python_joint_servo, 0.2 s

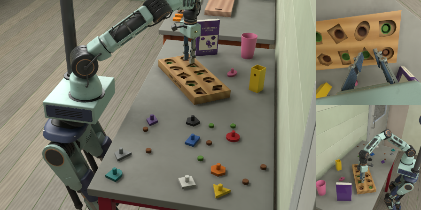R joints -25 55 54 73 -44 72 36, 381 491 986, 1 1 -100, -69 72 0, 38. Torso joints 378. Base. Camera 677 -1547 1949, -19 84 -52, 98 22 1
arm.servo_j([-0.445, 0.954, 0.942, 1.278, -0.766, 1.264, 0.622])
arm.gripper.move(0.038)
torso.move(0.378)
base.move(0.000, 0.000, 0.000)

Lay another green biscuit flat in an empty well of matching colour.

arm.servo_j([-0.294, 0.883, 0.953, 1.428, -0.738, 1.206, 0.567])
